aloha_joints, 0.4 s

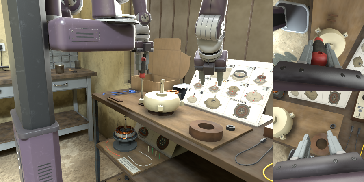R joints 40 34 35 117 120 43 -9, 388 -293 221, 59 28 -76, 45 -89 2, 46. L joints -22 23 37 106 0 14 -70, 355 67 228, 0 0 -100, 100 -3 0, 31. Torso joints 886. Base. Camera -242 -705 352, 57 78 -24, 81 -59 1
[-0.389, 0.395, 0.651, 1.846, 0.008, 0.244, -1.221, 0.33, 0.702, 0.599, 0.609, 2.037, 2.095, 0.754, -0.164, 0.49, 0.886, 0.000, 0.000, 0.000]

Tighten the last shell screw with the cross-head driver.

[-0.398, 0.392, 0.656, 1.843, -0.025, 0.252, -0.222, 0.24, 0.701, 0.600, 0.610, 2.036, 2.096, 0.754, -0.164, 0.49, 0.886, 0.000, 0.000, 0.000]
